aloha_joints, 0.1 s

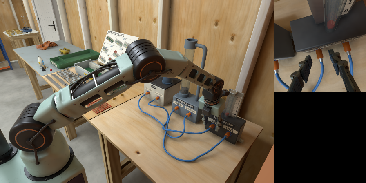R joints 33 57 21 68 -16 38 -13, 713 -227 78, 35 0 -94, 0 -100 1, 50. Torso joints 376. Base. Camera -15 -490 670, 58 64 -50, 74 -67 -2
[0.569, 1.000, 0.370, 1.190, -0.282, 0.662, -0.221, 0.36, 0.376, 0.000, 0.000, 0.000]

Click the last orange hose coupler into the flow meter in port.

[0.600, 0.892, 0.384, 1.304, -0.267, 0.659, -0.218, 0.36, 0.376, 0.000, 0.000, 0.000]
